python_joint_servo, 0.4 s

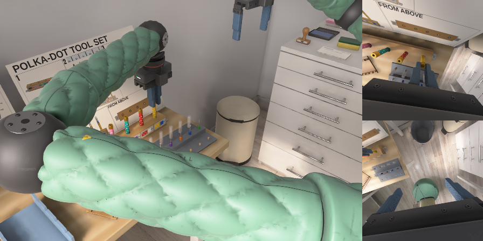R joints 93 34 -63 113 -75 116 -97, 636 -81 308, 0 0 -100, 0 -100 0, 110. L joints 101 42 -97 103 97 -87 68, 779 163 99, 1 0 -100, 12 -99 0, 12. Torso joints 443. Camera 108 635 620, 61 -53 -59, -65 -76 1
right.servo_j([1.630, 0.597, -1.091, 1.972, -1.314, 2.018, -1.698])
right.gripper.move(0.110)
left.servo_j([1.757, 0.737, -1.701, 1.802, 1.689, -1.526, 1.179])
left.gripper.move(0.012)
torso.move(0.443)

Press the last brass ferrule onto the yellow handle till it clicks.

right.servo_j([1.631, 0.597, -1.091, 1.971, -1.313, 2.019, -1.698])
left.servo_j([1.757, 0.738, -1.700, 1.803, 1.690, -1.528, 1.179])
left.gripper.move(0.027)
